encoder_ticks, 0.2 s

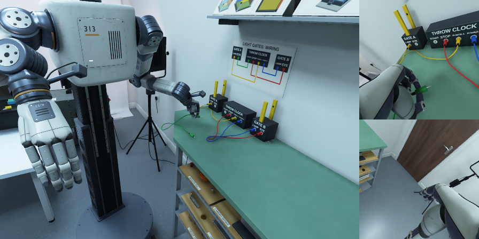R joints 40 65 -41 136 -135 84 -122, 456 -252 262, 0 0 -100, 100 0 0, 96, tips 15 -12 123, 21 106 124, 4 106 125, -13 107 122, -28 104 102. L joints -43 11 17 133 -22 -97 113, 176 461 54, 17 16 -97, 45 -89 -6, 1, tips 17 -34 106, 19 -57 108, 6 -45 63, -10 -43 56, -22 -42 50. Torso joints 843. Base. Camera 860 -307 546, -65 61 -45, 67 74 5
2498,2790,1576,3591,518,3008,659,96,15,-12,123,21,106,124,4,106,125,-13,107,122,-28,104,102,1559,2178,2247,3563,1795,949,3330,1,17,-34,106,19,-57,108,6,-45,63,-10,-43,56,-22,-42,50,843,0,0,2048

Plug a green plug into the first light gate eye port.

2500,2789,1576,3591,517,3011,659,96,15,-12,123,21,106,124,4,106,125,-13,107,122,-28,104,102,1628,2157,2368,3489,1812,877,3347,0,19,-44,101,21,-48,103,6,-45,63,-11,-43,55,-22,-42,51,843,0,0,2048
